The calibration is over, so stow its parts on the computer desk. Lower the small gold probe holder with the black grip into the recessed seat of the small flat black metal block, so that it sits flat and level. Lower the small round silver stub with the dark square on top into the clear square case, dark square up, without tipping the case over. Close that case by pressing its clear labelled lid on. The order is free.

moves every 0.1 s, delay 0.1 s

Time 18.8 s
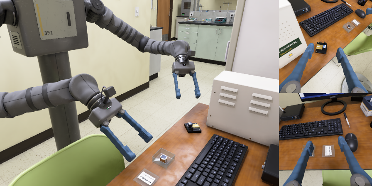C524 R501596363569557456444503417078e373570389 L553590443505565425400500493070e508554564

R506533497502506506500
R503519498501504504500
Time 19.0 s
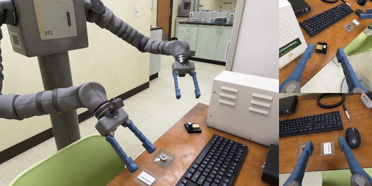C524 R503605362564562454440501420078e378571392 L553590443505565425400500493070e508554564

R502510500500502502497
hold
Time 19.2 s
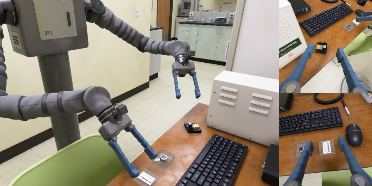C524 R503610362561564453438501421078e380571393 L553590443505565425400500493070e508554564

hold
hold
